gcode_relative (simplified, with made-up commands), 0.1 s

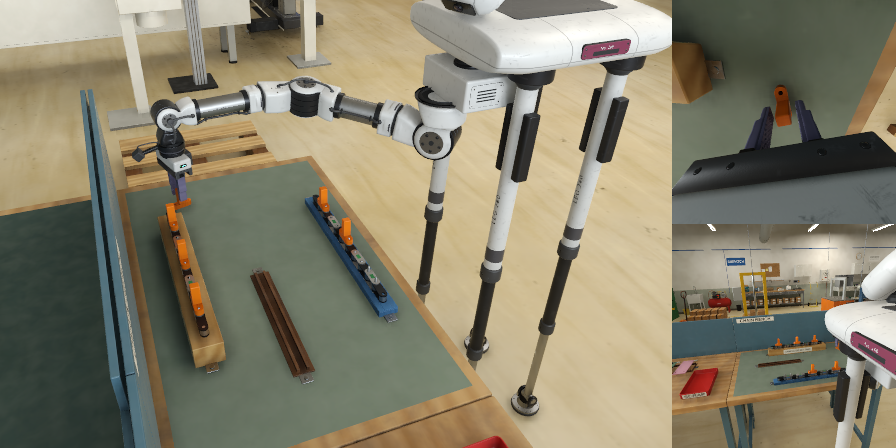R 876 -232 902, 0 0 -100, 29 -96 0, 32. Base. Camera 997 1178 1738, -31 -76 -57, -93 37 1

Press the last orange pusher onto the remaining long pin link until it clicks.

G4 P0
